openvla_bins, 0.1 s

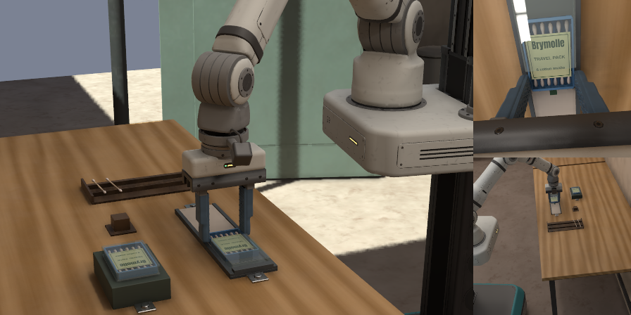R -17 104 1142, 0 95 33, -93 12 -35, 52. Camera 487, 0 -95 -32

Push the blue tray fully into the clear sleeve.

128 128 128 128 128 128 131
